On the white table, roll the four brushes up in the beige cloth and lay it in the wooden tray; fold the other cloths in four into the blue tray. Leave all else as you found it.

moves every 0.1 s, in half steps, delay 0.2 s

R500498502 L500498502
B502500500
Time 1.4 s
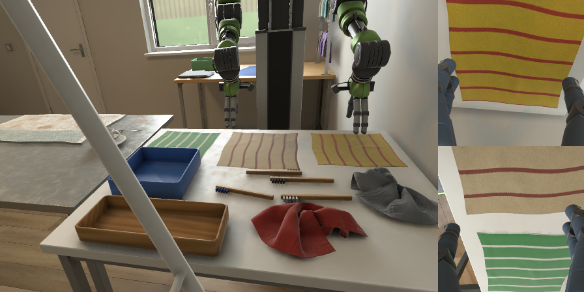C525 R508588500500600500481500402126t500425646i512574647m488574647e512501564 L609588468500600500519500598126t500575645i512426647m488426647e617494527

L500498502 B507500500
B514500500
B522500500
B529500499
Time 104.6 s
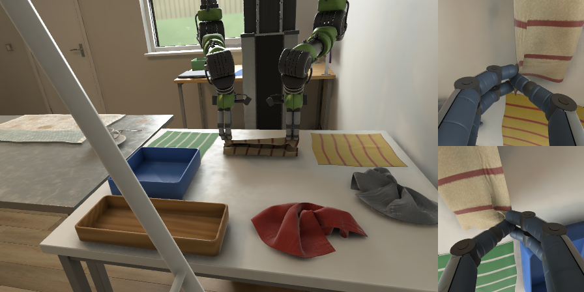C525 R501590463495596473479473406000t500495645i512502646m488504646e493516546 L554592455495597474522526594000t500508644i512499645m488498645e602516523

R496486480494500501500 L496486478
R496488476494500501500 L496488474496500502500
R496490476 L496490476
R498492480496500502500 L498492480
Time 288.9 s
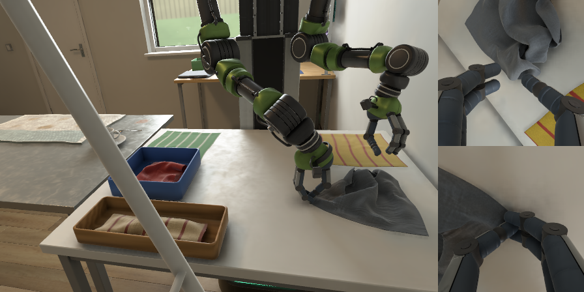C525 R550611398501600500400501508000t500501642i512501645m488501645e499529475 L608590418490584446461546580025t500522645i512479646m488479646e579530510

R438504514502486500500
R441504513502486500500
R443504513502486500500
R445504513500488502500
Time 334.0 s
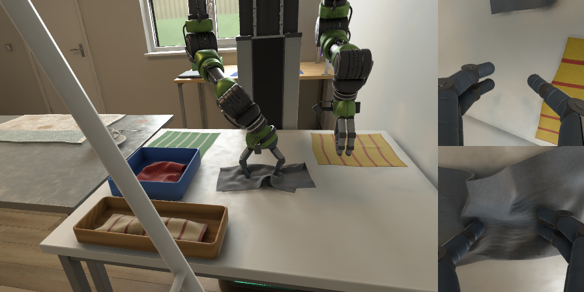C525 R526610430499600500402499518066t500458646i512541647m488541647e483524510 L583593427494594467518533593041t500530645i512472647m488472647e599519513

Rt500501500
hold
Ri500499501
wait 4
R498506502
hold
Rt500505500i500495500m500495500
hold
Rt500505500i500495500m500495500
Rt500505500i500495500m500495500
Rt500505500i500495500m500495500
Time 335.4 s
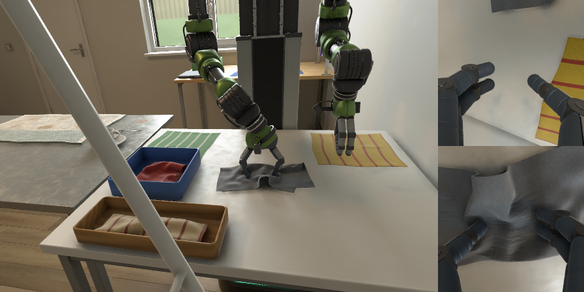C525 R525610430499600500402499518059t500462646i512538647m488538647e484524510 L583593427494594467518533593041t500530645i512472647m488472647e599519513

Rt500505500i500495500m500495500
Rt500505500i500495500m500495500
Rt500505500i500495500m500495500
Rt500505500i500495500m500495500
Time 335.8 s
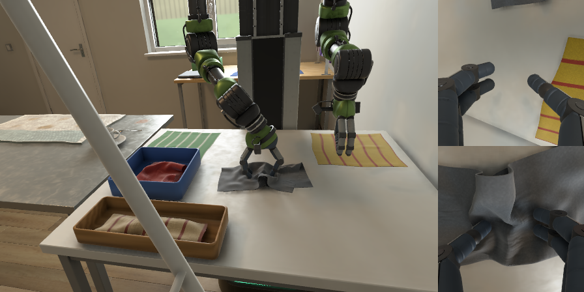C525 R526610430499600500402500518050t500467646i512534647m488534646e484524510 L583593427494594467518533593041t500530645i512472647m488472647e599519513

Rt500505500i500495500m500495500
R500508504t500505500i500495500m500495500
Rt500506500i500495500m500495500
R500506504t500505500i500495500
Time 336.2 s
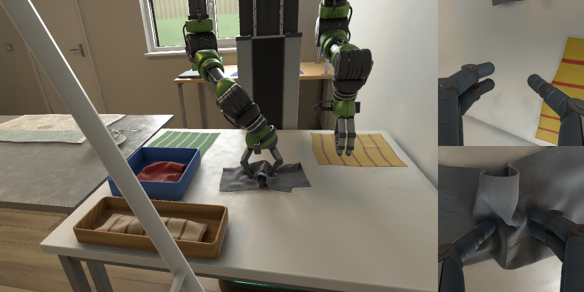C525 R526610430500600499402500518040t500473646i512530646m488530646e484524510 L583593427494594467518533593041t500530645i512472647m488472647e599519513

R500506504502500500500t500505500i500495500m500496500
Rt500505500i500495500m500496500
Rt500505500i500496500m500496500
Rt500505500i500496500m500496500
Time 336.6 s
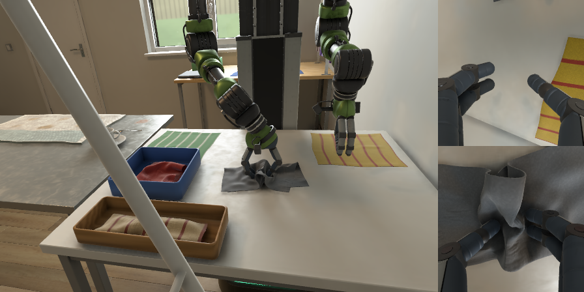C525 R526610430500600500402500518030t500479646i512525646m488526646e484524510 L583593427494594467518533593041t500530645i512472647m488472647e599519513

Rt500505500i500496500m500496500
Rt500505500i500496500m500496500
R498508502t500505500i500496500
Rt500505500m500496500
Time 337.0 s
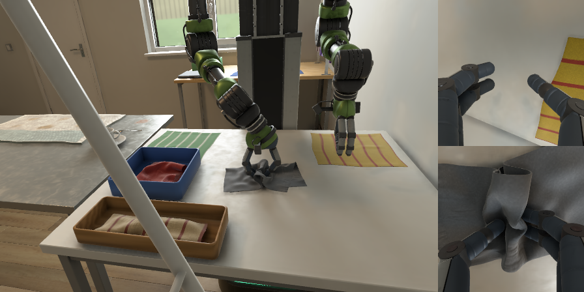C525 R526610430500600500402500518019t500485645i512521646m488521646e484524510 L583593427494594467518533593041t500530645i512472647m488472647e599519513

Ri500497501
R500506504t500504501i500497501m500497501
Rt500504501i500496501m500497501
Rt500505500i500496500m500496500
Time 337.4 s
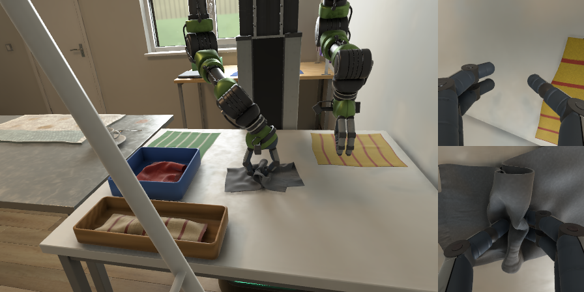C525 R526610430500600500402500518011t500490645i512517646m488518646e484524510 L583593427494594467518533593041t500530645i512472647m488472647e599519513

Rt500506500i500495500m500495500
Rt500506500i500495500m500495500
R498506504t500501500i500495500
Ri500494500m500495500
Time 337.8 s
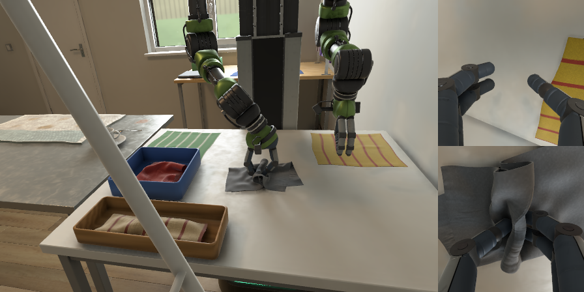C525 R526610430500600500402500518003t500495646i512514647m488515647e484524510 L583593427494594467518533593041t500530645i512472647m488472647e599519513

Ri500493499m500494499
Rm500494499
Rt500501499i500499499m500494499
hold
Rm500494499
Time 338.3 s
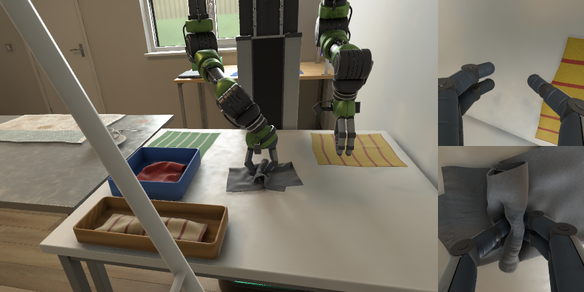C525 R526610430500600500402500518002t500492646i512512647m488511647e484524510 L583593427494594467518533593041t500530645i512472647m488472647e599519513

Rt500510495i500492497m500493497
Rt500519490i500485494m500486494
Rt500526484i500479490m500481490
Rt500525485i500480491
hold
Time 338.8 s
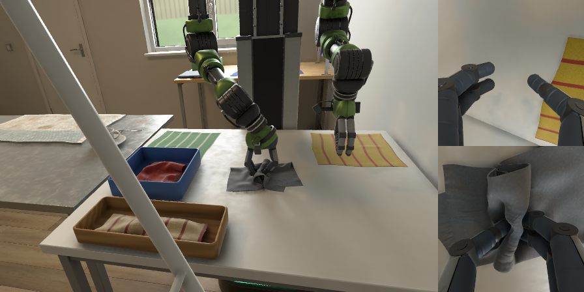C525 R526610430500600500402500518000t500493645i512511646m488510646e484524510 L583593427494594467518533593041t500530645i512472647m488472647e599519513

hold
hold
R500508504
hold
hold
R498506504m500481491
hold
hold
hold
R498508504
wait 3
R500506504
hold
hold
R498508504
hold
hold
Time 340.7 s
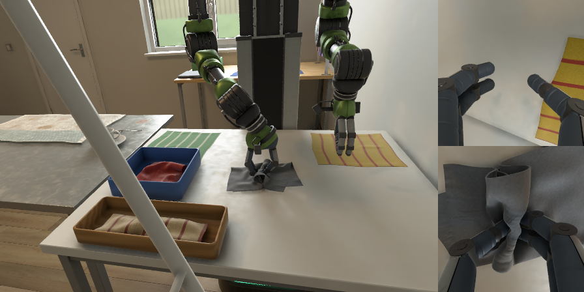C525 R526610430500600500402500518000t500493645i512510646m488510646e484524510 L583593427494594467518533593041t500530645i512472647m488472647e599519513

R498506504
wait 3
R500494502
R500488504
R500476502
R500468502
R498460502
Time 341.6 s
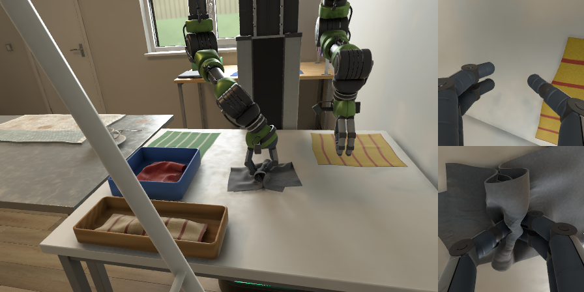C525 R526609430500600500402500518000t500494645i512510646m488509646e483524511 L583593427494594467518533593041t500530645i512472647m488472647e599519513

R498456502
R498452500500502500500
R500450500
R498448500
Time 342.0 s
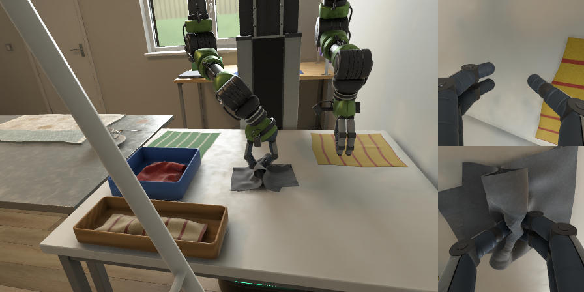C525 R525602430500600500402500518000t500494645i512510646m488509646e483523513 L583593427494594467518533593041t500530645i512472647m488472647e599519513

R496446502
R494446499
R492448499
R490450497
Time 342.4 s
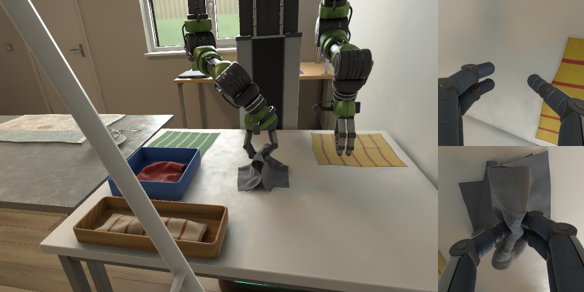C525 R525593430500600500402500519000t500494645i512510646m488509646e482523515 L583593427494594467518533593041t500530645i512472647m488472647e599519513

R490452497
R488456497
R490460497
R490466499
